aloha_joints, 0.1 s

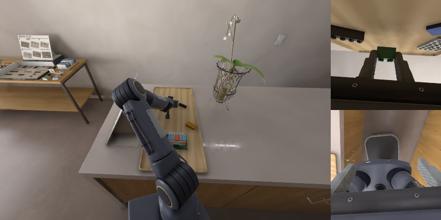R joints -41 18 1 60 -17 115 36, 368 -77 446, 0 0 -100, 0 -100 0, 110. L joints -59 -37 -123 101 16 -17 125, 214 771 62, 39 72 -57, -88 48 0, 30. Torso joints 581. Base. Head 76 44. Camera -9 82 679, 17 70 -70, 97 -24 0
[-1.034, -0.647, -2.154, 1.762, 0.275, -0.300, 2.181, 0.28, -0.716, 0.317, 0.011, 1.041, -0.290, 2.006, 0.634, 1.00, 0.581, 0.000, 0.000, 0.000, 1.326, 0.769]

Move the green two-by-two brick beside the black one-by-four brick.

[-1.039, -0.670, -2.155, 1.760, 0.267, -0.313, 2.173, 0.01, -0.717, 0.317, 0.011, 1.040, -0.290, 2.007, 0.634, 1.00, 0.581, 0.000, 0.000, 0.000, 1.326, 0.769]
